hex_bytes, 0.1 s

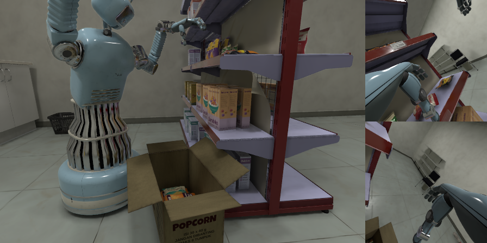R -54 -367 743, 0 100 0, 73 0 -68, 108, tips 16 23 126, 25 155 127, 7 155 127, -11 156 122, -28 156 103. L 62 -201 1164, 38 88 -29, -70 48 52, 108, tips 17 -23 126, 25 -155 127, 7 -156 127, -11 -156 122, -28 -156 103. Camera 731, 0 24 97, 100 2 0

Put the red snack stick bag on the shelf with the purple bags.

7FF80180080080080000080080080080080080080080080080080080080080080083A8377DB800800800000800800800800800800800800800800800800800800800
